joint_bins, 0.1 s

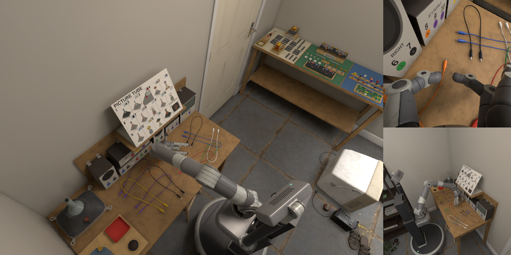R joints -38 39 -35 89 -41 64 159, 695 -27 68, 19 -62 -76, -90 -42 12, 22, tips 0 -24 158, 30 125 157, 0 22 160, -30 125 157. Torso joints 531. Camera 117 593 1460, 33 -49 -81, -77 -63 7

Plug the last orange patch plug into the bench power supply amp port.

129 129 128 128 128 127 128 37 128 128 128 128 128 128 128 128 128 128 128 128 128
